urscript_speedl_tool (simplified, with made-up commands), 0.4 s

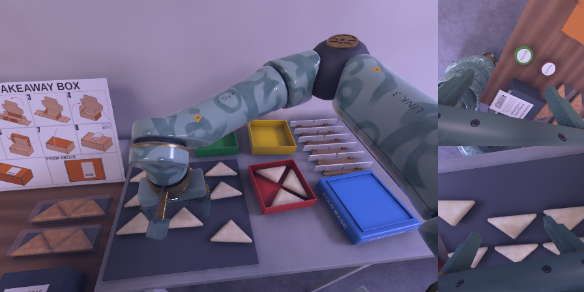R -81 404 189, 0 100 -1, -98 0 -20, 97. L -463 316 -68, 1 100 -1, -35 1 94, 110. Base. Head -21 46. Camera 471, 0 71 70, 100 0 0

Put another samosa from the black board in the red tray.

right: speedl(in_tool([-0.033, -0.004, 0.078, -0.01, 0.00, 0.32]), a=5)
right: rq_move(30)
left: speedl(in_tool([0.000, 0.000, 0.000, 0.00, 0.00, 0.00]), a=5)
left: rq_move(0)
set_base([0.000, 0.000, 0.000])
set_head([0.00, 0.00])
